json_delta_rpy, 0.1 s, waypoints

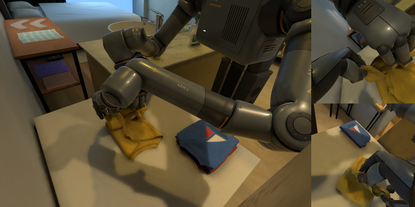R 452 -9 885, 5 -13 -99, -30 94 -14, 0, tips 18 41 122, 24 57 125, 6 58 124, -13 51 121. L 558 16 886, 3 -9 -100, -26 96 -10, 1, tips 18 -42 121, 25 -60 125, 6 -60 125, -13 -53 121. Base. Camera 615 430 1274, -38 -67 -64, -89 45 6

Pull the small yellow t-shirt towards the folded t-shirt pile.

{"right": {"position": {"x": 0.4, "y": 0.2, "z": -7.4}, "rotation": {"roll": -0.1, "pitch": 0.2, "yaw": -0.4}, "thumb": {"thumb_x": 2.9, "thumb_y": 22.6, "thumb_z": -10.4}, "index": {"index_x": -1.0, "index_y": -16.1, "index_z": -6.6}, "middle": {"middle_x": 0.0, "middle_y": -7.9, "middle_z": -3.7}, "ring": {"ring_x": -0.1, "ring_y": -0.1, "ring_z": 0.0}}, "left": {"position": {"x": 0.1, "y": 0.1, "z": -7.8}, "rotation": {"roll": 0.0, "pitch": -0.1, "yaw": 0.3}, "grip": 0.00, "thumb": {"thumb_x": 2.1, "thumb_y": -19.7, "thumb_z": -9.3}, "index": {"index_x": -0.9, "index_y": 16.5, "index_z": -6.3}, "middle": {"middle_x": 0.0, "middle_y": 8.7, "middle_z": -3.8}, "ring": {"ring_x": -0.1, "ring_y": 0.1, "ring_z": 0.0}}, "base": {"forward": 0.1, "left": 0.0, "turn_left": 0.0}}
